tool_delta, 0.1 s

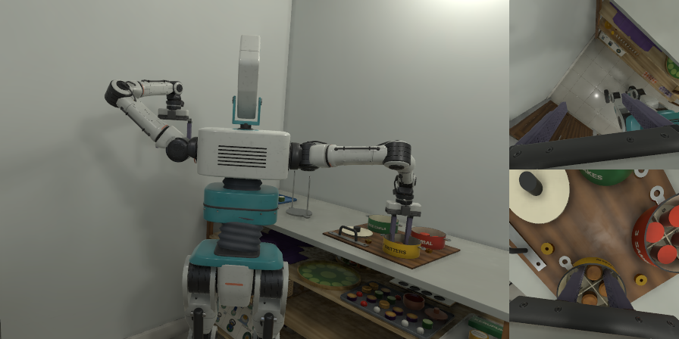R 625 487 1456, 0 100 0, 99 0 -14, 44. L -362 165 1664, 0 100 0, 100 0 -3, 128. Base. Camera 527, 1 15 99, 100 -6 0

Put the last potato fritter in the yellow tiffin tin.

R500500477 L500500500 B500500500
